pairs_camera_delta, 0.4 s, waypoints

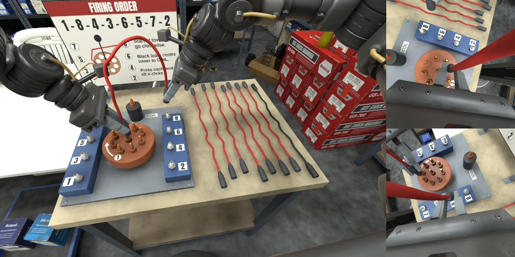R -73 -101 510, -55 56 62, 2 -73 68, 17. L -187 -6 469, 52 47 71, 24 72 -65, 18. Base. Head -10 48. Camera 513, 0 -67 -74

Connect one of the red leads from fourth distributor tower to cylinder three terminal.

R: position x=-140 y=+37 z=+0 rotation rx=+0.0 ry=-0.1 rz=+0.1 grip=-17 | L: position x=-136 y=+27 z=-7 rotation rx=+1.4 ry=+1.7 rz=-1.3 grip=-18 | base forward=+0 left=+0 turn_left=+0.0
